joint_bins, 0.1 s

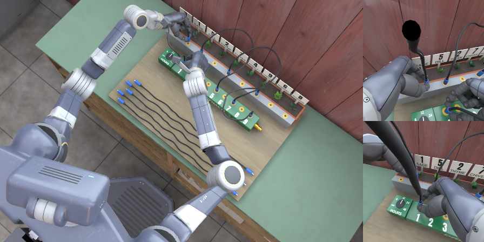R joints 0 71 -76 56 50 -44 72, 644 154 96, -1 57 -82, 100 1 0, 1, tips 15 35 125, 16 58 126, 7 45 64, -10 43 56, -22 41 51. L joints 29 63 -39 52 62 -62 15, 715 207 125, 5 -57 -82, -100 -8 -1, 1, tips 15 -35 124, 16 -58 126, 6 -45 63, -10 -43 56, -22 -42 51. Torso joints 587. Base. Camera 170 -211 1363, 21 17 -96, 64 -77 1

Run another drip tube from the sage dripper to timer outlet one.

127 128 127 127 127 127 128 0 128 128 128 128 128 128 128 128 128 128 128 128 128 128 128 129 125 126 132 124 132 128 2 128 128 128 128 128 128 128 128 128 128 128 128 128 128 128 128 128 128 128
